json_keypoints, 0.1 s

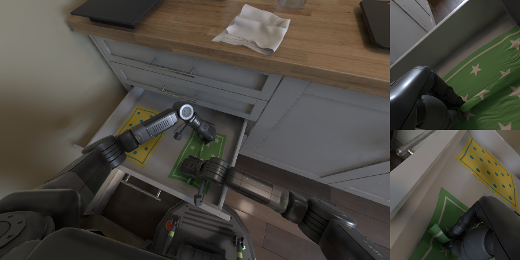R 321 114 488, 0 0 -100, 21 98 0, 0, tips 13 38 125, 22 47 124, 5 50 126, -12 47 122, -28 49 109. L 490 76 489, 0 0 -100, 13 99 0, 0, tips 14 -39 125, 24 -47 125, 4 -49 125, -13 -47 122, -28 -48 109. Base. Head 14 46. Camera 209 20 1154, 44 17 -88, 23 -97 -7
{"right": {"points": [321.4, 114.0, 608.4, 319.3, 104.0, 488.4, 323.5, 123.6, 488.3], "thumb": [12.9, 38.4, 124.7], "index": [21.6, 47.1, 124.5], "middle": [4.9, 49.5, 125.8], "ring": [-12.2, 46.9, 121.9], "little": [-27.6, 48.9, 109.2]}, "left": {"points": [490.2, 75.9, 608.5, 491.3, 86.0, 488.6, 488.8, 66.2, 488.5], "thumb": [13.7, -38.5, 124.9], "index": [24.5, -47.1, 124.6], "middle": [3.9, -49.2, 125.1], "ring": [-12.6, -47.4, 121.9], "little": [-27.9, -48.5, 109.0]}, "base": [0.0, 0.0, 0.000], "head": [0.244, 0.804]}

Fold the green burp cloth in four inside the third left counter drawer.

{"right": {"points": [320.4, 114.0, 620.7, 318.1, 104.1, 500.7, 322.3, 123.7, 500.7], "thumb": [17.2, 62.7, 115.1], "index": [19.4, 36.6, 119.9], "middle": [4.6, 43.0, 122.7], "ring": [-12.2, 46.6, 121.8], "little": [-27.7, 49.1, 109.1]}, "left": {"points": [491.0, 76.6, 621.0, 492.2, 86.5, 501.0, 489.6, 66.7, 501.0], "thumb": [17.2, -62.5, 115.2], "index": [19.2, -36.0, 119.6], "middle": [4.5, -43.5, 122.2], "ring": [-12.6, -47.9, 121.9], "little": [-27.8, -48.4, 109.0]}, "base": [0.1, -0.3, 0.000]}
